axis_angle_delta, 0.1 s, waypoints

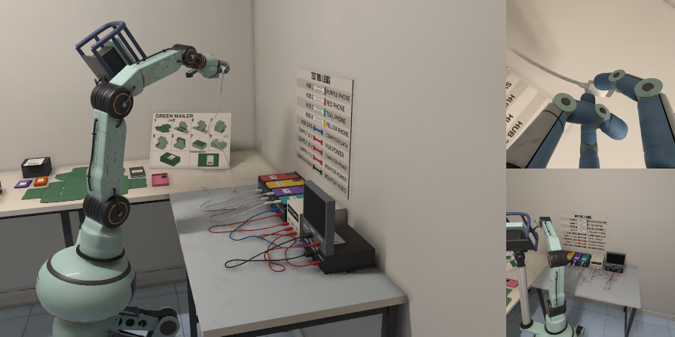R 461 341 522, 68 65 -34, 25 23 94, 22, tips 0 28 100, 14 5 142, -14 4 141. Base. Camera 125 -1567 710, 22 93 -30, 97 -24 -2

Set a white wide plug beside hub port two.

position: -4.1 -0.3 -4.8; rotation: -0.62 0.64 0.45 8.4; gripper: 0.8; thumb: 0.0 0.0 0.0; index: -0.6 -0.1 -0.3; middle: 0.6 0.0 -0.2
base: 0.0 0.0 0.0
